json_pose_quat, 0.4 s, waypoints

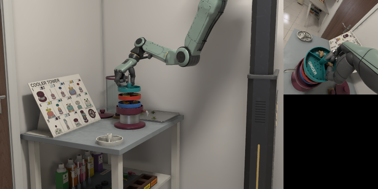R 616 -134 208, 1 2 -100, 60 80 2, 10, tips 22 35 129, 24 75 131, 8 53 83, -14 49 74. Camera -238 1842 548, 35 -92 -17, -93 -36 -1
{"arm": {"position": [0.616, -0.134, 0.208], "rotation": [0.003, 0.315, 0.949, 0.011], "gripper": 0.010, "thumb": [0.022, 0.035, 0.129], "index": [0.024, 0.075, 0.131], "middle": [0.008, 0.053, 0.083], "ring": [-0.014, 0.049, 0.074]}}

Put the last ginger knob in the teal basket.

{"arm": {"position": [0.616, -0.136, 0.228], "thumb": [0.022, 0.036, 0.129], "index": [0.023, 0.077, 0.131], "middle": [0.007, 0.052, 0.089], "ring": [-0.014, 0.048, 0.079]}}
